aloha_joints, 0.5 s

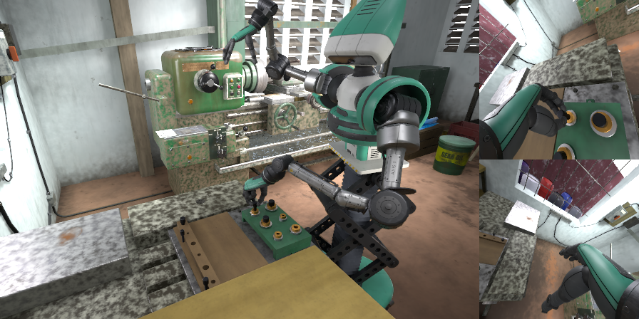R joints 108 47 -49 103 77 -115 47, 455 -202 587, 0 0 -100, 100 0 0, 96, tips 15 -12 123, 21 106 124, 4 106 125, -13 107 122, -28 104 102. L joints 22 40 -40 119 32 -65 15, 432 89 101, 0 0 -100, -82 57 0, 8, tips 15 -35 124, 24 -57 125, 5 -58 125, -10 -43 56, -22 -42 51. Torso joints 256. Base. Camera 581 959 683, -9 -90 -42, -99 10 -1
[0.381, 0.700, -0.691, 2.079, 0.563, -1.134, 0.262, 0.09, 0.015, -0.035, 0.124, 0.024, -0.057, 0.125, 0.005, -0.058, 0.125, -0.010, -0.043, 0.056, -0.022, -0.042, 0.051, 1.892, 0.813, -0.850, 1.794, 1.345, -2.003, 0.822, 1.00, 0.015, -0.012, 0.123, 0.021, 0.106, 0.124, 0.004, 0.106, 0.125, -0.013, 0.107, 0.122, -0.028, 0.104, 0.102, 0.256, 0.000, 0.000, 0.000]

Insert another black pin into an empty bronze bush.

[0.358, 0.690, -0.709, 2.038, 0.538, -1.086, 0.251, 0.00, 0.018, -0.054, 0.116, 0.021, -0.046, 0.120, 0.005, -0.049, 0.121, -0.010, -0.043, 0.056, -0.022, -0.041, 0.051, 1.892, 0.812, -0.851, 1.791, 1.344, -2.003, 0.821, 1.00, 0.015, -0.012, 0.123, 0.021, 0.106, 0.124, 0.004, 0.106, 0.125, -0.013, 0.107, 0.122, -0.028, 0.104, 0.102, 0.256, 0.000, 0.000, 0.000]
